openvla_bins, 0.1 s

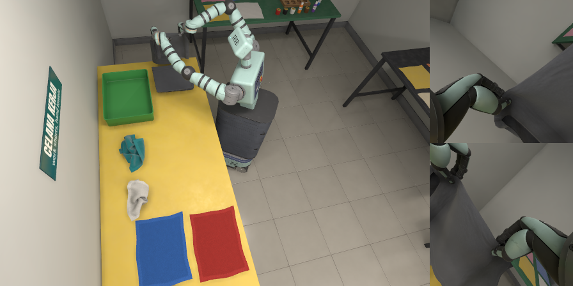R -249 -792 1825, -23 26 94, -46 -88 13, 0, tips 12 26 105, 18 39 105, 3 40 106. L -428 -761 1788, -33 2 94, 37 92 11, 0, tips 20 -37 102, 18 -50 106, 4 -44 105. Base. Camera 1532, 9 -49 -87

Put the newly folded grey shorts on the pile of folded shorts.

127 131 134 129 129 132 2 128 128 128 128 128 128 128 128 128 127 131 134 128 128 129 0 128 128 128 128 128 128 128 128 128 128 128 128
